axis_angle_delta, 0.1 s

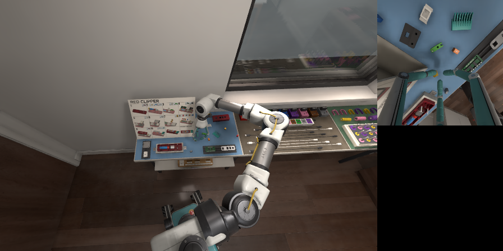R 491 -266 45, -17 13 -98, -97 16 19, 22, tips 0 -18 199, 14 8 199, -16 9 199. Base. Head -22 60. Camera 101 -36 1009, 46 -19 -87, -38 -92 0

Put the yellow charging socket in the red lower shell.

position: -0.2 2.1 -0.4; rotation: -0.15 -0.37 0.92 28.9; gripper: 2.6; thumb: 0.0 -0.1 0.0; index: 0.3 0.2 0.1; middle: -0.1 0.1 0.0
base: 0.0 0.0 0.0
